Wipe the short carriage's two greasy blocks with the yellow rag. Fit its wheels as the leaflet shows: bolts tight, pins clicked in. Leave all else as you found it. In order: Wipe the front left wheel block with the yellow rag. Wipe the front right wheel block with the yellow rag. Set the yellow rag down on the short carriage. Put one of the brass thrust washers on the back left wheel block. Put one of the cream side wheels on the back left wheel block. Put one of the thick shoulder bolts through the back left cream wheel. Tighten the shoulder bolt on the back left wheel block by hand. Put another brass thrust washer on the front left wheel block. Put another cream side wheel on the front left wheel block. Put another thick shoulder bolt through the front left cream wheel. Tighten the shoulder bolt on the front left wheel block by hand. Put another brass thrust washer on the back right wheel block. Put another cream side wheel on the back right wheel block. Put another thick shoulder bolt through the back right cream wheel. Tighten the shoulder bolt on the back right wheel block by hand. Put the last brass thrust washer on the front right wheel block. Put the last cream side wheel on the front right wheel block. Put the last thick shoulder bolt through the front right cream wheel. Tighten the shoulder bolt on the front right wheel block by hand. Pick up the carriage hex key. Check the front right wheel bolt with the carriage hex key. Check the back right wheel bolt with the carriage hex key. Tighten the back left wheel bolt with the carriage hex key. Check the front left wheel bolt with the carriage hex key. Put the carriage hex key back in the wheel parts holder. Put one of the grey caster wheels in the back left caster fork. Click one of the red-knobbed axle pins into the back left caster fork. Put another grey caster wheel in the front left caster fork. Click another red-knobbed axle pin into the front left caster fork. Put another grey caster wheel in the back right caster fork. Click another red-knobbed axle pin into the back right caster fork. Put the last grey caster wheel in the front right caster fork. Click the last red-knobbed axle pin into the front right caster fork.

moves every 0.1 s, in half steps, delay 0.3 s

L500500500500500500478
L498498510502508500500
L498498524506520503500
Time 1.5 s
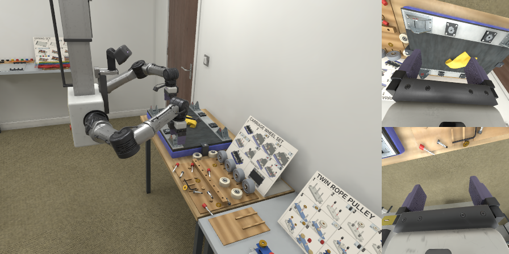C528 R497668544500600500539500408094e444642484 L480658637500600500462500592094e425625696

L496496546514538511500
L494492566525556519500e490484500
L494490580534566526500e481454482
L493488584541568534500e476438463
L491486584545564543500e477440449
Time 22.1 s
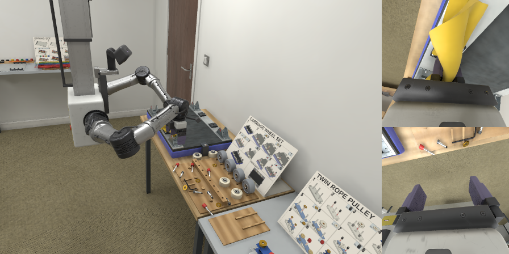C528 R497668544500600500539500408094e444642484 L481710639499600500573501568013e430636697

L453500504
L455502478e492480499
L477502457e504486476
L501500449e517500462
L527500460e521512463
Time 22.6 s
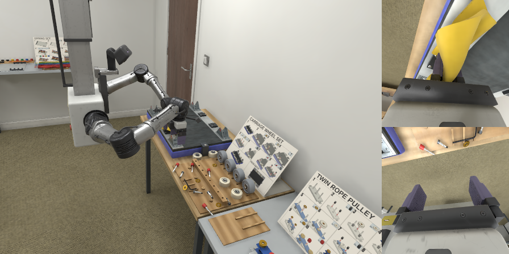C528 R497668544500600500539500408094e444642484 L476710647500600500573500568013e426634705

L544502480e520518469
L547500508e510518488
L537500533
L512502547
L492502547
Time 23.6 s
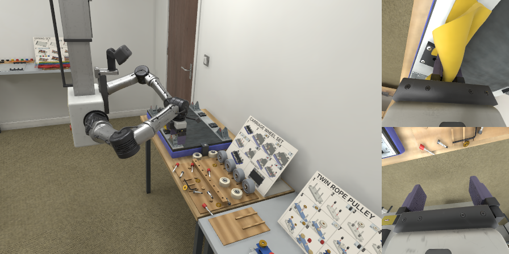C528 R497668544500600500539500408094e444643484 L481710648500600500573500568013e428636702

L500478500
L507464507
L515458521e489480506
L532466548e490488512
L548478572
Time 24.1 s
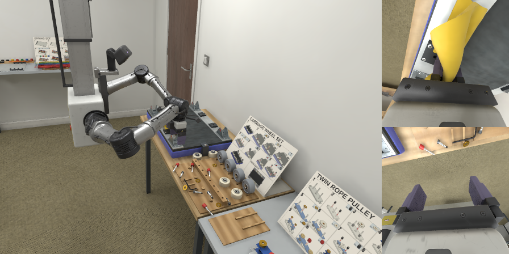C528 R497668544500600500539500408094e444643484 L481708648500600500573500568013e427635703

L561492590
L567500599
L569506602e508536510
L564510595e513534498
L550520574e513534494
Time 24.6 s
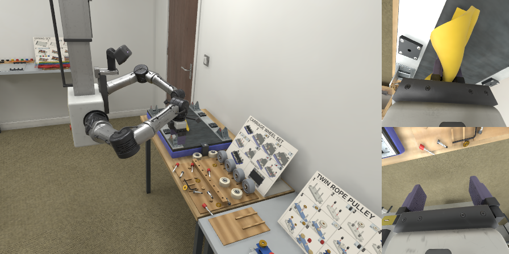C528 R497668544500600500539500408094e444642484 L493701665499600499573501568013e425636707

L534532549
L518540524
L507544507
L502536500
L500522500
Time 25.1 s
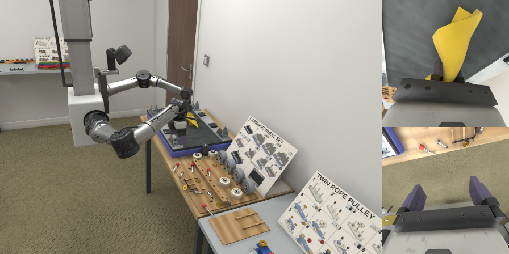C528 R497668544500600500539500408094e444642484 L506706685499600500573501568013e428646707

L500512500
hold
hold
hold
hold
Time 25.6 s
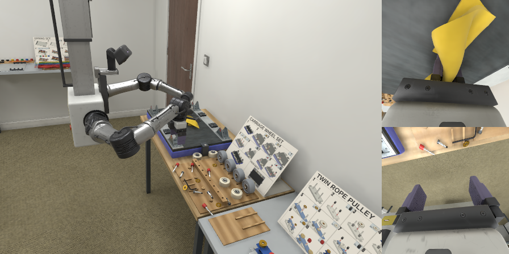C528 R497668544500600500539500408094e444642484 L506713685500600500573500568013e430650707

L500500500500500500540
L500500500500500500540
L500500500500500500540
L500500500500500500540
L500500500500500500540
L500500500500500500540
L500500500500500500540
L500500500500500500540
L500498500500500500540
L500498500500500500540
L500500500500500500540
L500500500500500500540
L500500500500500500540
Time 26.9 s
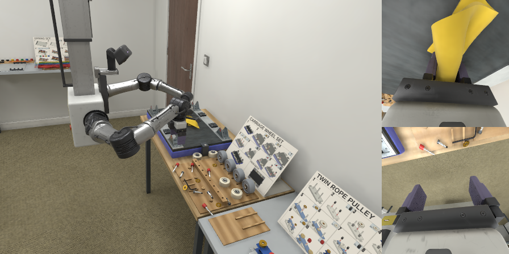C528 R497668544500600500539500408094e444642484 L506713685500600500573500568035e430650707

L500500500500500500532
hold
hold
hold
hold
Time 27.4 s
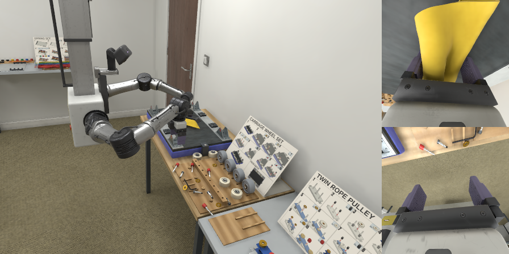C528 R497668544500600500539500408094e444642484 L507713685500600500573500568080e430650707

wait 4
L500496500
L500486500
L500470500
L500454500e494472497
L498440500500502500500e493462495
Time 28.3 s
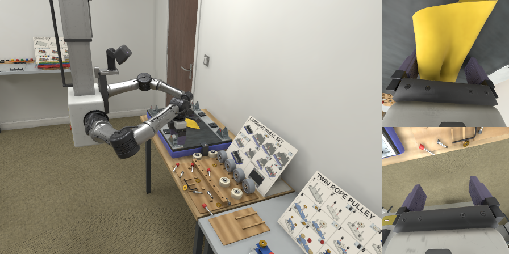C528 R497668544500600500539500408094e444642484 L506712685500600500573500568094e430650707

L494428497504506501500
L483418493510514502500
L470408486515526505500
L458402484523540508500e478428488
L449396481528548511500e473420479
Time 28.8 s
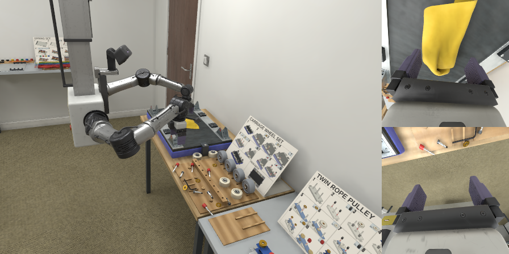C528 R497668544500600500539500408094e444642484 L505697685500600502575499566094e428643706

L445394478530550514500e472422477
L445400476529548517500e472432473
L455416480524538514500e476444475
L468440486516526511500e483462481
L483464493509516508500
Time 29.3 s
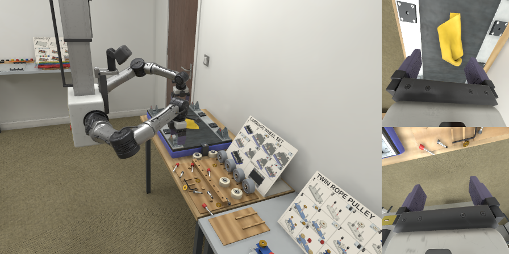C528 R497668544500600500539500408094e444643484 L494672680497597523594495535094e421624703

L492486497
L498498500502502502500
hold
hold
R500496500 L500498500
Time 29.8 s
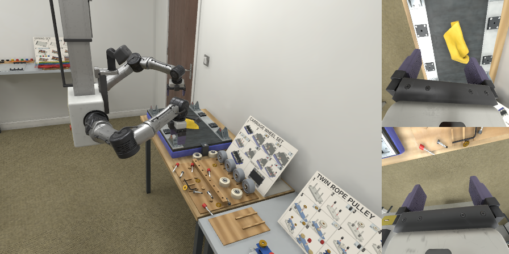C528 R497668544500600500539500408094e444642484 L487658677495593537599500513094e417615699

R500488500e500488500 L500488500e500486500
R500474500e500472500 L500472500e500472500
R500462500e500462500 L502460500e500462500
R500452500e500456502 L502452500e500458498
R500448500e502454502 L500448500e498456498
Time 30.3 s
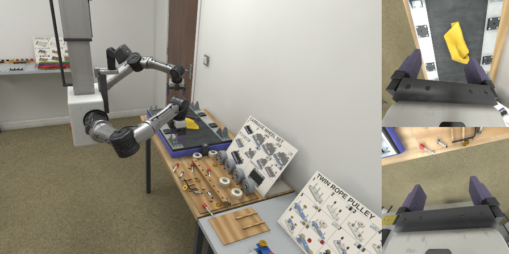C528 R497667544500600500539500408094e444641484 L487657677495593537599501513094e417614699

R500454500e502458502 L500454500e498458500
R500460500e500460500 L500460500e500460500
R500460500e500460500 L500462500e500460500
R500462500e500460500 L500464500e500460500
R500462500e500460500 L500462500e500460500
